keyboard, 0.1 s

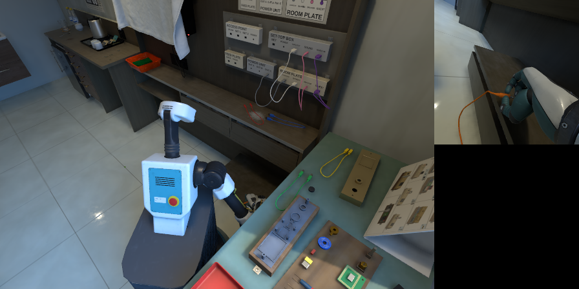R 101 1437 933, -25 91 34, -13 -38 92, 1, tips 18 34 107, 19 55 108, 6 45 62, -10 43 56, -22 41 51. Base. Camera 1643, -5 68 73, 100 7 0

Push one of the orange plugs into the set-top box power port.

> d7 k2 q3 l2 x1
